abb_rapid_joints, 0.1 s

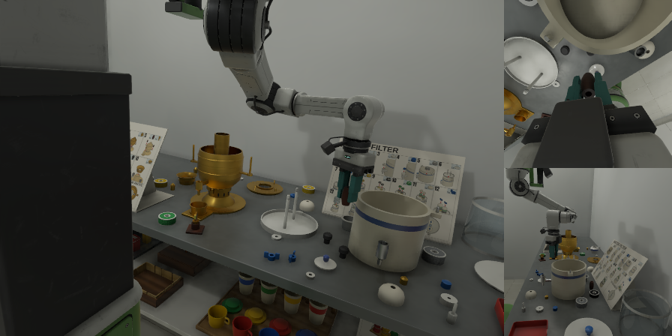R joints -19 66 101 119 -63 -92 -72, 560 -244 185, 0 -1 -100, -49 -87 1, 25. Torso joints 508. Base. Camera -268 -353 469, 86 42 -28, 45 -89 9
MoveAbsJ [-18.9,65.6,101.0,119.2,-63.4,-92.4,-72.4], vmax, fine, tool0;
g_MoveTo 24.9;
Set_torso [508.1];
Set_base [0.0,0.0,0.0];

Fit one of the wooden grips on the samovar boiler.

MoveAbsJ [-26.8,68.8,100.7,120.1,-66.4,-91.6,-65.3], vmax, fine, tool0;
g_MoveTo 0.1;
Set_base [-0.1,-0.2,0.0];
